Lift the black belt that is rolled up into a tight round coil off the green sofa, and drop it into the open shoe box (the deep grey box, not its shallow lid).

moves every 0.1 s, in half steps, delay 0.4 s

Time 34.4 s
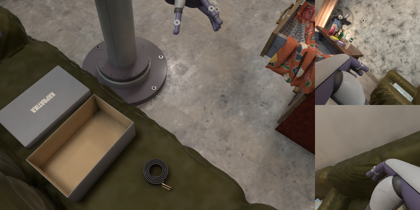C561 R427589356572545447437510423105t516488636i528615637m506616638r482616634 L526632389520530407402505480106t517512636i528385637m505384638r482384634

hold
L498508492502504498500
L494520480502508498500
L491532470504516496500
L487540458508522494500
L487546454510528492500
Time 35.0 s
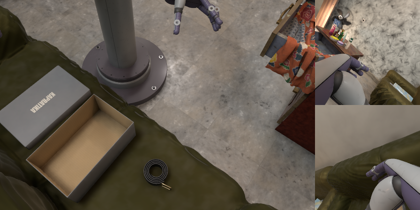C561 R427589356572545447437510423105t516488636i528615637m505616638r482616634 L526632389520530407402506481106t517512636i528385637m505384638r482384634

L489548450510532490500
L491548450510534490500
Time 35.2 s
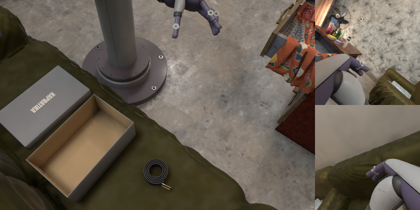C561 R427589356572545447437510423105t516488636i528615637m506616638r482616634 L525635386517531406401507485106t517512636i528385637m505384638r482384634

L491546454510534490500
L491544456510534490500
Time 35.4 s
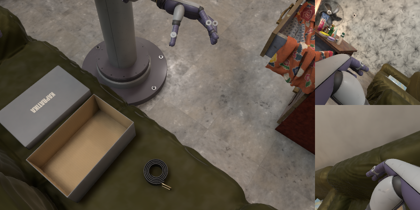C561 R427589356572545447437510423105t516488636i528615637m505616638r482616634 L523640381509534406401510494106t517512636i528385637m506384638r482384634

L491542456510534490500
L493542458510534490500
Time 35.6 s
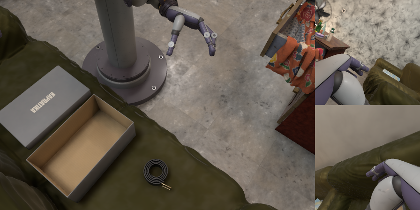C561 R427589356572545447437510423105t516488636i528615637m505616638r482616634 L522645376499538407401514507106t517512636i528385637m505384638r482384634

L493542460512534490500
L493540460512534490500
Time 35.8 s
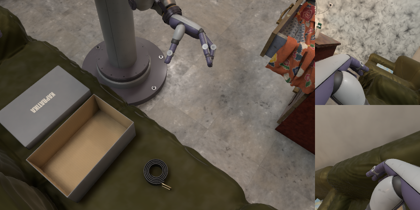C561 R427589356572545447437510423105t516488636i528615637m506616638r482616634 L520651371489541410403517520106t517512636i528385637m506384638r482384634

L493540458512534488500
L493540458510534488500
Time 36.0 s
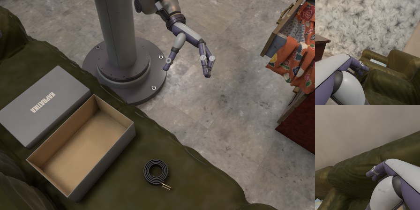C561 R427589356572545447437510423105t516488636i528615637m506616638r482616634 L519655366479545413408520533106t517512636i528385637m506384638r482384634

L491540460510534490500
L491542462512532490500
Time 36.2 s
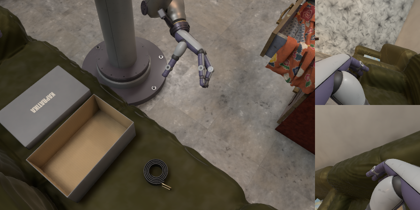C561 R427589356572545447437510423105t516488636i528615637m505616638r482616634 L518660362470550419413521545106t517512636i528385637m506384638r482384634

L491542460512534490500
L491544460512534490500
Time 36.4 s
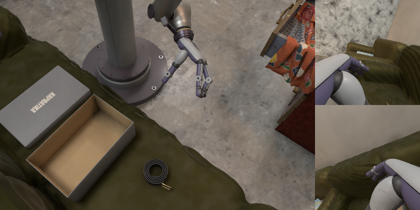C561 R427589356572545447437510423105t516488636i528615637m506616638r482616634 L516665357463555425421523556106t517512636i528385637m506384638r482384634

L491546458512534488500
L487548458512532490500
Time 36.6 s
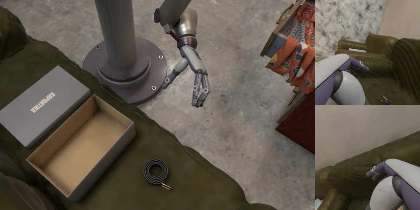C561 R427589356572545447437510423105t516488636i528615637m505616638r482616634 L515670353456559432429523567106t517512636i528385637m506384638r482384634

L485552458510532490500
L483556460510534490500
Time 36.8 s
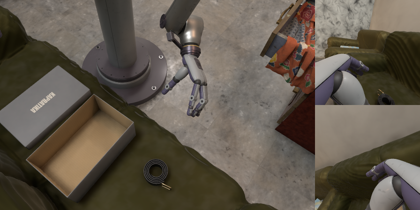C561 R427589356572545447437510423105t516488636i528615637m506616638r482616634 L514675349450563441439523576106t517512636i528385637m506384638r482384634

L481560460512534488500
L479562461510530488500
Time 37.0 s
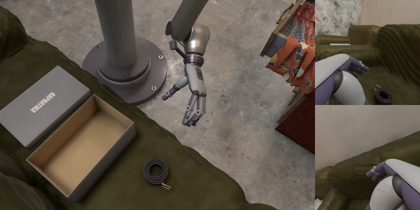C561 R427589356572545447437510423105t516488636i528615637m506616638r482616634 L512680344446568450450522584106t517512636i528385637m506384638r482384634

L477562465508526490500
L479556475506518494500
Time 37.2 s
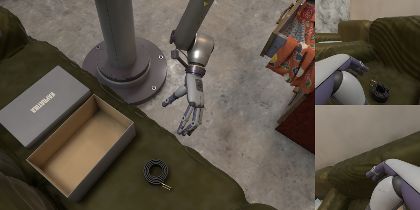C561 R427589356572545447437510423105t516488636i528615637m506616638r482616634 L510686340443571460462520590106t517512636i528385637m506384638r482384634

L482544486504508496500
L488526492
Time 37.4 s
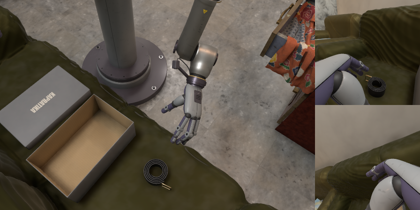C561 R427589356572545447437510423105t516488636i528615637m506616638r482616634 L508693336441576471475517595106t517512636i528385637m506384638r482384634

L494510496500500500500
hold
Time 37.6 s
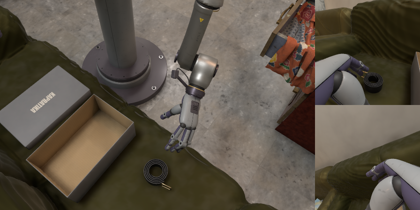C561 R427589356572545447437510423105t516488636i528615637m505616638r482616634 L505699333441578479484515598106t517512636i528385637m505384638r482384634

hold
L496500498
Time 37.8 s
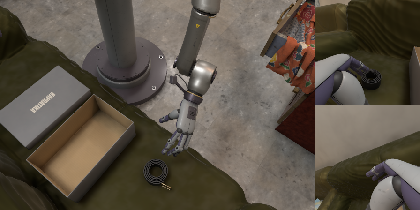C561 R427589356572545447437510423105t516488636i528615637m506616638r482616634 L503704332442579481487514598106t517512636i528385637m506384638r482384634

L484500488
L467504475
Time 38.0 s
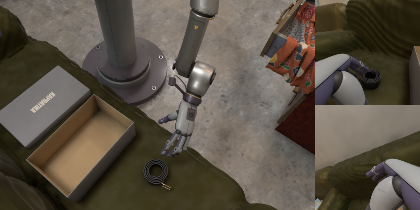C561 R427589356572545447437510423105t516488636i528615637m506616638r482616634 L503704332442579481487514598106t517512636i528385637m505384638r482384634

L449514461500498500500
L437522453
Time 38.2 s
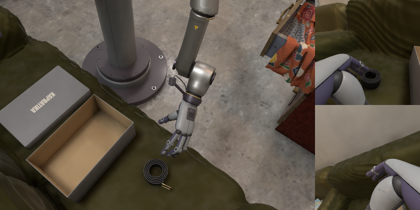C561 R427589356572545447437510423105t516488636i528615637m506616638r482616634 L503704332442579481487514598106t517512636i528385637m505384638r482384634

L449532463
L467538477
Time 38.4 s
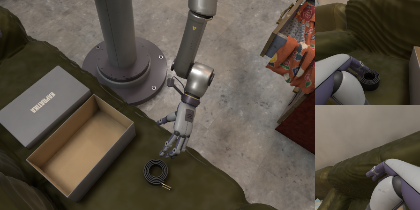C561 R427589356572545447437510423105t516488636i528615637m506616638r482616634 L501704330442579481487514598106t517512636i528385637m505384638r482384634

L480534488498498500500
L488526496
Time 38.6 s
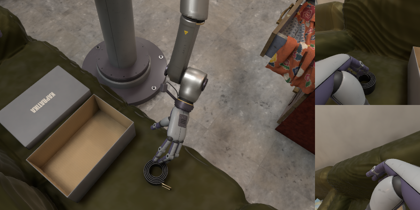C561 R427589356572545447437510423105t516488636i528615637m505616638r482616634 L494706325442579481486514598106t517512636i528385637m505384638r482384634

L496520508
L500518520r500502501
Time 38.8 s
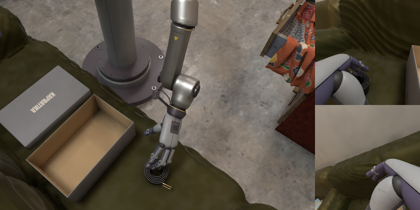C561 R427589356572545447437510423105t516488636i528615637m505616638r482616634 L489710322442579481486513598106t517512636i528385637m505384638r482384634

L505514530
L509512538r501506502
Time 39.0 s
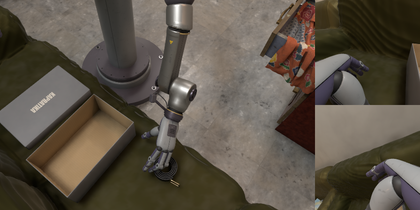C561 R427589356572545447437510423105t516488636i528615637m505616638r482616634 L488712320442579479486515598106t517512636i528385637m505384638r482383633

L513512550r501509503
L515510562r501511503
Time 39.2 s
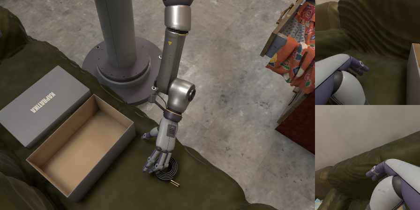C561 R427589356572545447437510423105t516488636i528615637m505616638r482616634 L487713320443579477486518597106t517512636i528385637m505384638r482381633

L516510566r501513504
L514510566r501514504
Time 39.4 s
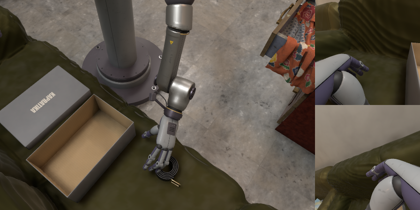C561 R427589356572545447437510423105t516488636i528615637m506616638r482616634 L488713323443579477486518597106t517512636i528385637m505384638r482377632

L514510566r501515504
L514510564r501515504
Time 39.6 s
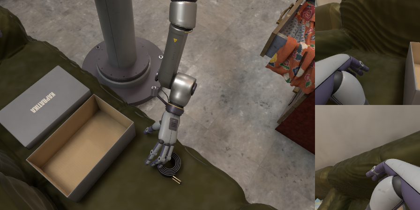C561 R427589356572545447437510423105t516488636i528615637m505616638r482616634 L490713327443579477485518597106t517512636i528385637m505384638r482377632

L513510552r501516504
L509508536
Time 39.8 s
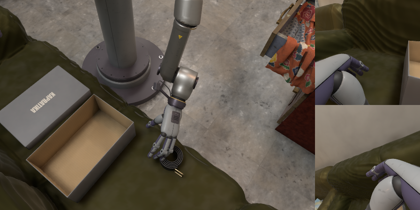C561 R427589356572545447437510423105t516488636i528615637m506616638r482616634 L492713334443579477485518597106t517512636i528385637m505384638r482378632

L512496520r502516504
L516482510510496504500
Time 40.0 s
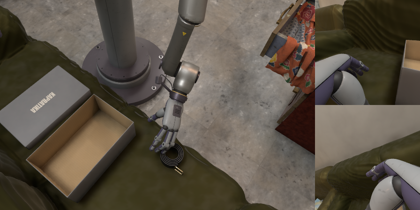C561 R427589356572545447437510423105t516488636i528615637m505616638r482616634 L494713340443579477486518597106t517512636i528385637m505384638r482379632

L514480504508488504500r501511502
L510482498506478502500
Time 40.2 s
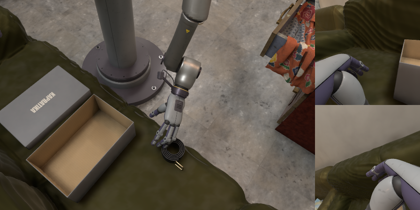C561 R427589356572545447437510423105t516488636i528615637m505616638r482616634 L495713344443579477486518597106t517512636i528385637m505384638r482381633

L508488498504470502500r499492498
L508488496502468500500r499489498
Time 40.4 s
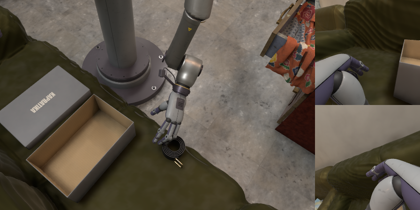C561 R427589356572545447437510423105t516488636i528615637m506616638r482616634 L497712345443579478485517597106t517512636i528385637m505384638r483389635

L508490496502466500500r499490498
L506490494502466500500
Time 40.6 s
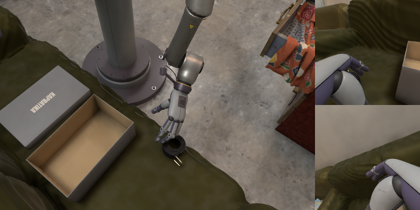C561 R427589356572545447437510423105t516488636i528615637m505616638r482616634 L498710345443579476479514597106t517512636i528385637m506384638r484396636

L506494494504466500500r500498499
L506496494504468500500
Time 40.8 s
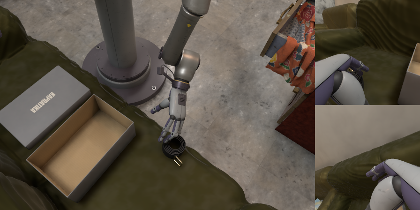C561 R427589356572545447437510423105t516488636i528615637m506616638r482616634 L499708345446578470468513594106t517512636i528385637m505384638r483392636

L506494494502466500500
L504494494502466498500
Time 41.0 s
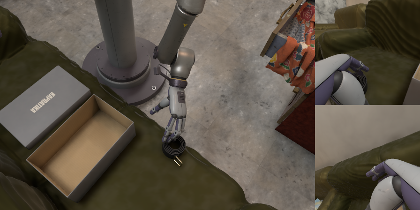C561 R427589356572545447437510423105t516488636i528615637m506616638r482616634 L500707344450578464456513589106t517512636i528385637m505384638r483386634

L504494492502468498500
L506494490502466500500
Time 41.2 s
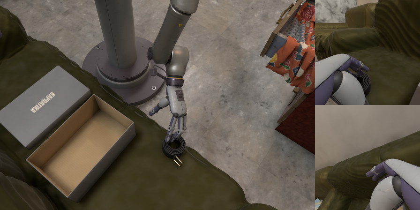C561 R427589356572545447437510423105t516488636i528615637m506616638r482616634 L501706343454579459445511583106t517512636i528385637m506384638r482385634

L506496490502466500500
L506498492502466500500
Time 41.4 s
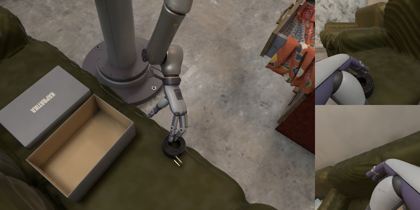C561 R427589356572545447437510423105t516488636i528615637m505616638r482616634 L502706343460579454435511575106t517512636i528385637m505384638r482384634

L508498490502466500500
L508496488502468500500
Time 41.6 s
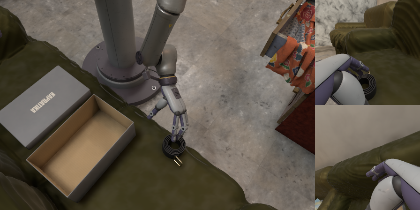C561 R427589356572545447437510423105t516488636i528615637m506616638r482616634 L503705341466579450426510567106t517512636i528385637m505384638r482384634

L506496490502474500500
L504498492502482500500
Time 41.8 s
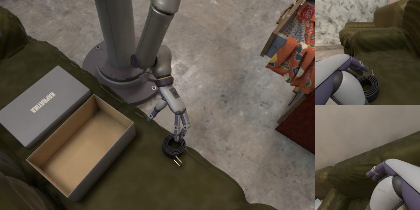C561 R427589356572545447437510423105t516488636i528615637m506616638r482616634 L504705340472580446418510556106t517512636i528385637m506384638r482384634

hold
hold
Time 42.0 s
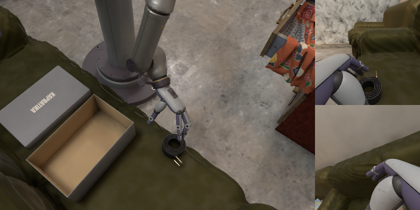C561 R427589356572545447437510423105t516488636i528615637m506616638r482616634 L505704339479580444411509546106t517512636i528385637m505384638r482384634

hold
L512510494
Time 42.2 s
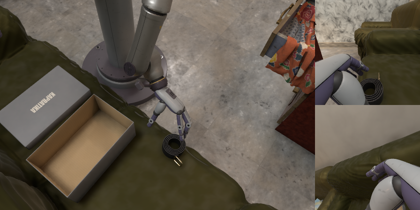C561 R427589356572545447437510423105t516488636i528615637m506616638r482616634 L506704338484580442408508537106t517512636i528385637m505384638r482384634

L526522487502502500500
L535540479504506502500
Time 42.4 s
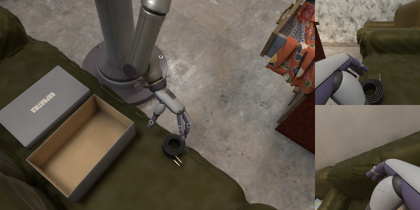C561 R427589356572545447437510423105t516488636i528615637m506616638r482616634 L506704338485580442407508536106t517512636i528385637m506384638r482384634

L535552471504508504500
L525550473502506504500
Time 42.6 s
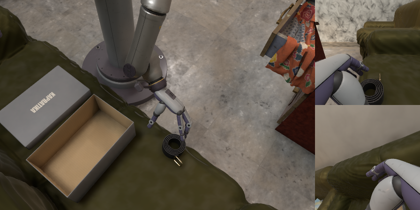C561 R427589356572545447437510423105t516488636i528615637m506616638r482616634 L506704338485580442407508536106t517512636i528385637m506384638r482384634

L511540476
L500528482
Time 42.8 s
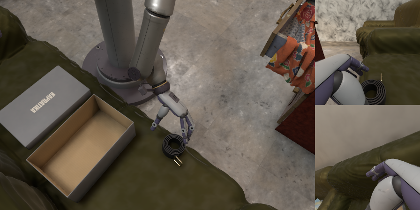C561 R427589356572545447437510423105t516488636i528615637m505616638r482616634 L509707336484581443407508537106t517512636i528385637m505384638r482384634

L498520488
L498512494
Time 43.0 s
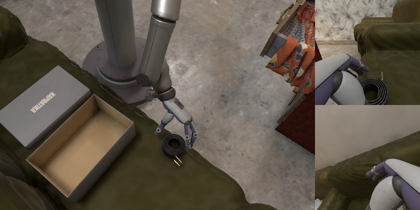C561 R427589356572545447437510423105t516488636i528615637m506616638r482616634 L513713332481581445408506540106t517512636i528385637m506384638r482384634

hold
hold
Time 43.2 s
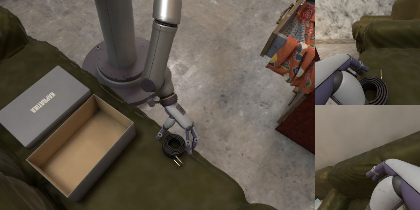C561 R427589356572545447437510423105t516488636i528615637m505616638r482616634 L513717330480581445409505540106t517512636i528385637m506384638r482384634

hold
Lt500495501i500505501m500505500r501505500
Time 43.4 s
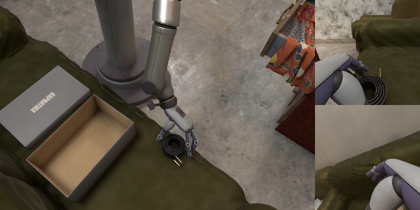C561 R427589356572545447437510423105t516488636i528615637m505616638r482616634 L513719329481581445409505540106t517512636i528385637m505384638r482384634

hold
Lt500493501i499506500m500505500r500505500
Lt500494500i500504500m500505500r500505500
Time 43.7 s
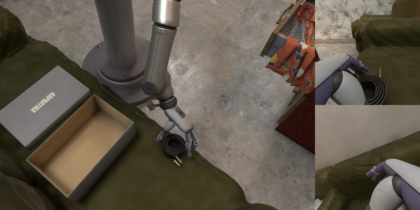C561 R427589356572545447437510423105t516488636i528615637m506616638r482616634 L513719329481581445409505540106t517512636i528385637m505384638r482384634

Lt500495500i500504500m500505500r501505500
Lt500496500i500505500m500505500r500505500
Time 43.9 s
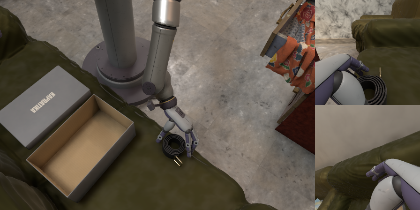C561 R427589356572545447437510423105t516488636i528615637m505616638r482616634 L513719329481581445409505540106t517510636i528388638m506387638r483387634

Lt500495500m500505500r500505500
Lt500495500i500504500m500505500r500505500
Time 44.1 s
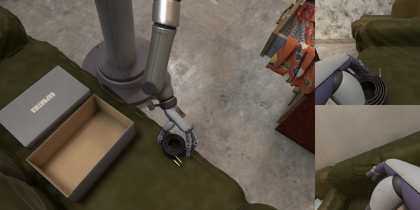C561 R427589356572545447437510423105t516488636i528615637m506616638r482616634 L513719329481581445409505540098t517506637i528392638m506390638r483390634

Lt499500500i500505500m500505500r500505500
Li500501500m500505500r500505500
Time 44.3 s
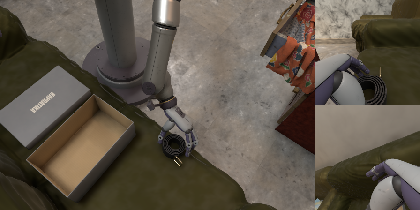C561 R427589356572545447437510423105t516488636i528615637m506616638r482616634 L513719329481581445409505540092t517502637i528394638m506393638r483393634

Li500499500m500505500r500505500
Lm500505500r500505500
